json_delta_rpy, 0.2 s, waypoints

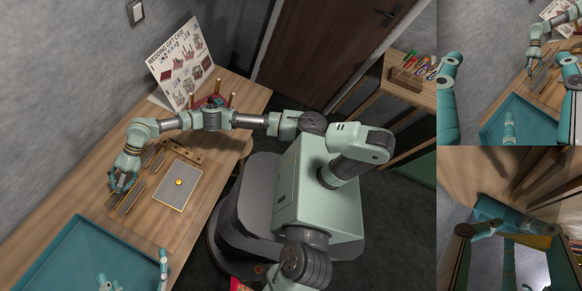R 655 111 97, 15 74 -66, -97 22 3, 22, tips 0 -19 146, 17 10 147, -17 9 147. L 458 338 321, 68 -73 -7, -73 -68 -10, 142, tips 0 82 147, 71 -41 147, -71 -41 147. Camera 332 302 928, 1 -50 -86, -96 -24 13

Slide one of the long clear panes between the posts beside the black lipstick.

{"right": {"position": {"x": 0.0, "y": -0.5, "z": 0.1}, "grip": 0.10, "thumb": {"thumb_x": 0.0, "thumb_y": 3.9, "thumb_z": 0.0}, "index": {"index_x": -4.0, "index_y": -2.0, "index_z": 0.0}, "middle": {"middle_x": 4.0, "middle_y": -2.0, "middle_z": 0.0}}}
